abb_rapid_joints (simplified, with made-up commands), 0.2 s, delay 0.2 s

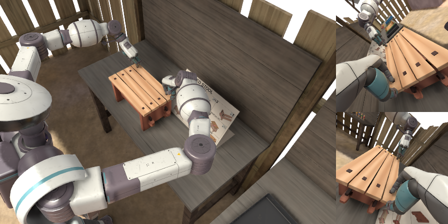R joints 98 21 -94 80 106 -48 -35, 729 135 220, 2 5 -100, 9 99 5, 15, tips 21 32 153, 23 81 154, 9 54 92. L joints 87 67 -80 77 123 -64 -89, 722 478 221, 24 -1 -97, -12 99 -4, 12, tips 21 -34 153, 23 -78 154, 9 -54 93. Torso joints 534. Base. Camera 123 -634 1323, 37 48 -79, 79 -62 0
T_ROB_R: MoveAbsJ [98.1,20.8,-94.1,79.7,106.1,-47.7,-34.9], v10, fine, tool0;
T_ROB_R: g_MoveTo 14.7;
T_ROB_R: Set_thumb [20.9,32.3,153.1];
T_ROB_R: Set_index [23.1,81.2,153.7];
T_ROB_R: Set_middle [8.9,53.8,92.4];
T_ROB_L: MoveAbsJ [87.4,66.9,-79.6,76.7,122.9,-63.8,-89.1], v10, fine, tool0;
T_ROB_L: g_MoveTo 11.8;
T_ROB_L: Set_thumb [21.2,-34.2,153.5];
T_ROB_L: Set_index [23.5,-78.4,153.5];
T_ROB_L: Set_middle [8.8,-54.4,92.8];
Set_torso [534.0];
Set_base [0.0,0.0,0.0];

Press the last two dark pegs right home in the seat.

T_ROB_R: MoveAbsJ [102.1,22.4,-94.2,82.6,106.6,-51.2,-32.5], v200, fine, tool0;
T_ROB_R: g_MoveTo 46.2;
T_ROB_R: Set_thumb [20.8,14.4,153.1];
T_ROB_R: Set_index [20.2,112.1,154.0];
T_ROB_R: Set_middle [8.9,53.8,92.5];
T_ROB_L: MoveAbsJ [89.9,68.0,-79.0,78.8,120.2,-66.3,-86.1], v150, fine, tool0;
T_ROB_L: g_MoveTo 45.5;
T_ROB_L: Set_thumb [21.2,-17.0,153.5];
T_ROB_L: Set_index [19.7,-115.1,153.0];
T_ROB_L: Set_middle [8.0,-53.9,92.1];
Set_torso [532.1];
Set_base [-0.4,-0.1,0.0];
